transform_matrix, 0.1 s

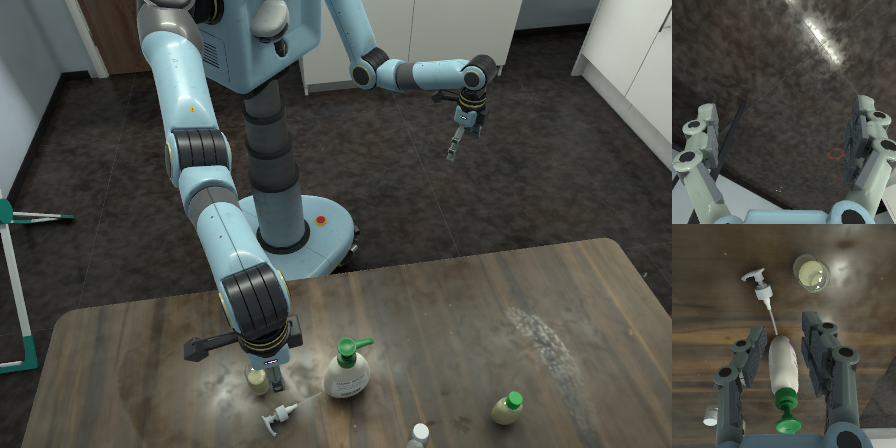R 566 -582 879, -5 4 -100, -78 62 7, 34. L 500 241 734, 0 0 -100, 0 100 0, 104. Camera 835 -767 1571, -40 52 -75, 81 59 -2
right matrix: -0.618 -0.784 -0.054 0.566 -0.786 0.617 0.037 -0.582 0.004 0.065 -0.998 0.879; gripper: 0.034
left matrix: -1.000 -0.002 -0.002 0.500 -0.002 1.000 0.000 0.241 0.002 0.000 -1.000 0.734; gripper: 0.104

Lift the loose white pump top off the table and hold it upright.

right matrix: -0.618 -0.784 -0.054 0.566 -0.786 0.617 0.039 -0.582 0.003 0.066 -0.998 0.862
left matrix: -1.000 -0.002 0.000 0.500 -0.002 1.000 0.000 0.241 0.000 0.000 -1.000 0.717
